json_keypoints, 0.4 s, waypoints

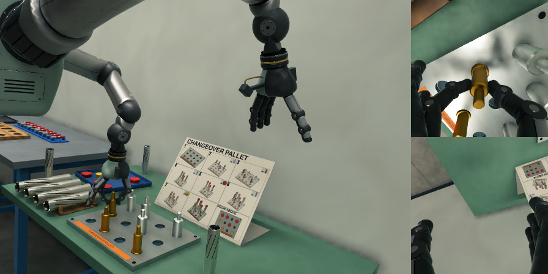R 563 -426 425, 35 0 -94, 1 100 0, 126, tips 0 -75 145, 23 74 147, 0 74 147, -23 74 147. L 360 91 70, -1 3 -100, 97 -26 -2, 17, tips 0 18 144, 23 -78 145, 0 -17 146, -23 -78 145. Base. Camera -30 -970 524, 56 81 -18, 83 -55 12
{"right": {"points": [521.0, -426.0, 537.6, 562.3, -498.8, 424.8, 563.2, -352.7, 425.4], "thumb": [0.0, -75.3, 145.1], "index": [23.0, 73.7, 146.7], "middle": [0.0, 73.7, 146.7], "ring": [-23.0, 73.7, 146.7]}, "left": {"points": [360.5, 87.6, 190.3, 377.6, 86.2, 70.0, 341.4, 95.9, 70.6], "thumb": [0.0, 18.3, 144.1], "index": [23.0, -77.9, 145.3], "middle": [0.0, -16.8, 146.0], "ring": [-23.0, -77.8, 144.8]}, "base": [0.0, 0.0, 0.000]}

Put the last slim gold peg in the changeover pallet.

{"right": {"points": [520.7, -426.0, 537.8, 562.1, -498.8, 425.0, 563.0, -352.7, 425.6], "index": [23.0, 73.6, 146.8], "middle": [0.0, 73.6, 146.8]}, "left": {"points": [360.5, 87.4, 182.6, 369.2, 88.2, 62.5, 349.9, 93.4, 62.8], "thumb": [0.0, 11.1, 141.4], "index": [23.0, -78.4, 144.8], "middle": [0.0, -4.5, 140.9], "ring": [-23.0, -77.7, 144.9]}, "base": [0.1, 0.1, 0.000]}
